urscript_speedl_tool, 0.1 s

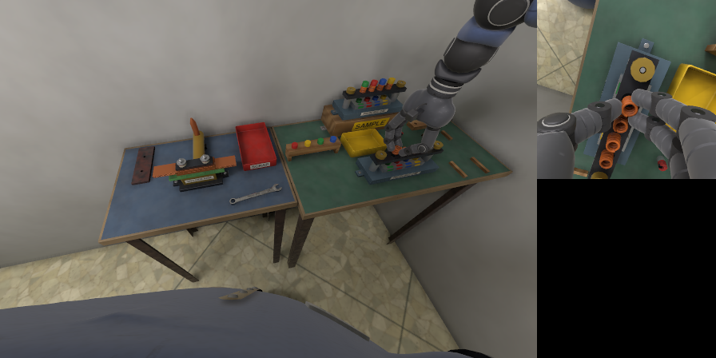R 397 437 442, 0 100 0, -48 0 88, 8, tips 0 -16 176, 15 15 178, -15 13 178. Base. Camera 555, 0 80 60, 100 1 0

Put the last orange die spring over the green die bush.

speedl(in_tool([0.000, 0.000, 0.009, -0.05, -0.27, 0.00]), a=5)
rq_move(255)
set_thumb([0.000, 0.000, 0.000])
set_index([0.000, 0.000, 0.000])
set_middle([0.000, 0.000, 0.000])
set_base([0.000, 0.000, 0.00])
